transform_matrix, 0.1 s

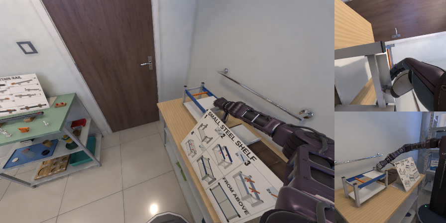R 628 -455 186, 46 -46 -76, 86 45 25, 21, tips 13 23 105, 17 56 105, 4 56 105, -11 56 102, -23 58 92. Base. Camera 133 -19 662, 73 -13 -67, -18 -98 0
matrix: -0.224 0.858 0.462 0.628 0.767 0.448 -0.460 -0.455 -0.602 0.251 -0.758 0.186; gripper: 0.021; thumb: 0.013 0.023 0.105; index: 0.017 0.056 0.105; middle: 0.004 0.056 0.105; ring: -0.011 0.056 0.102; little: -0.023 0.058 0.092
base: 0.000 0.000 0.000

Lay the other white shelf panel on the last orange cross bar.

matrix: -0.224 0.858 0.462 0.629 0.767 0.448 -0.460 -0.454 -0.602 0.251 -0.758 0.191; thumb: 0.013 0.022 0.104; middle: 0.003 0.056 0.105; ring: -0.010 0.056 0.102
